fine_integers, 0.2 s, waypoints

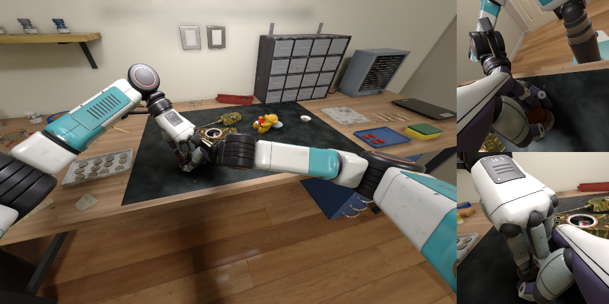R 555 43 14, 10 73 -68, 99 -14 0, 25, tips 15 17 122, 15 78 123, 6 36 87, -9 32 78, -18 32 70. L 553 49 39, 0 -1 -100, 71 71 0, 21, tips 15 -27 122, 24 -63 123, 6 -62 122, -8 -29 65, -17 -31 57. Camera 186 -17 356, 74 -15 -66, -20 -98 0
55524,4291,1352,-18683,-16251,-8141,2485,1504,1731,12185,1534,7797,12313,606,3634,8692,-893,3160,7832,-1846,3211,7032,55299,4900,3913,11996,29003,-91,2078,1534,-2717,12229,2363,-6347,12294,628,-6242,12248,-812,-2903,6488,-1716,-3122,5732

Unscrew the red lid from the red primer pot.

55533,4499,1187,-18753,-16262,-8098,2165,1475,2011,12176,1521,7743,12310,603,3629,8695,-897,3154,7761,-1721,3239,7022,55265,4693,3983,11972,29015,-68,578,1934,-6017,10829,2080,-4618,11787,528,-4842,11648,-873,-2949,6396,-1628,-3124,5775
